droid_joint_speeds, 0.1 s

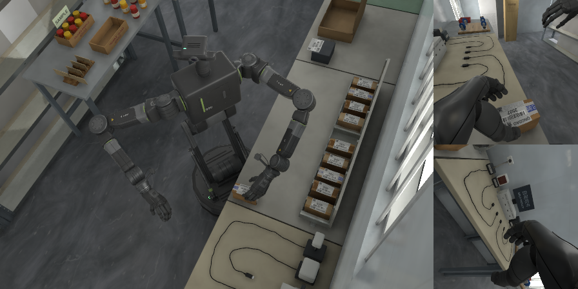R joints 105 112 -118 121 -105 24 144, 372 -482 193, 48 -31 -82, 74 64 20, 69, tips 15 5 124, 21 89 125, 4 89 125, -12 90 121, -27 91 109. L joints 88 22 -115 83 -39 27 164, 440 -57 126, -45 -36 -82, -63 78 0, 69, tips 15 -5 125, 21 -89 125, 4 -89 125, -13 -90 122, -27 -90 109. Torso joints 368. Base. Camera 1161 -369 1888, -50 15 -86, 47 87 -12

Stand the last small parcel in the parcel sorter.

[0.00, 0.01, 0.04, 0.01, 0.03, 0.03, -0.02, 0.28, 0.000, 0.000, 0.000, 0.000, 0.000, 0.000, 0.000, 0.000, 0.000, 0.000, 0.000, 0.000, 0.000, 0.000, 0.000, 0.04, -0.13, -0.27, 0.04, 0.32, -0.26, -0.23, 0.28, 0.000, 0.000, 0.000, 0.000, 0.000, 0.000, 0.000, 0.000, 0.000, 0.000, 0.000, 0.000, 0.000, 0.000, 0.000, -0.010, 0.000, 0.000, 0.00]
